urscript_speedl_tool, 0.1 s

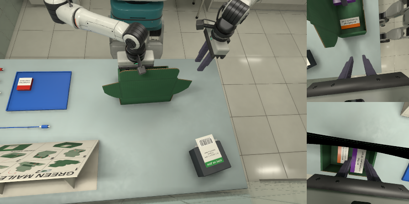R -18 676 407, 0 100 0, -99 0 -12, 49. L 253 613 461, -9 100 -1, -11 0 99, 36. Base. Camera 781, 8 91 41, 100 -9 0

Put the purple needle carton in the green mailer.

speedl(in_tool([0.000, -0.002, 0.091, 0.00, 0.00, 0.00]), a=5) # right
rq_move(161) # right
speedl(in_tool([0.000, 0.000, 0.000, 0.00, 0.00, 0.00]), a=5) # left
rq_move(183) # left
set_base([0.000, 0.000, 0.00])
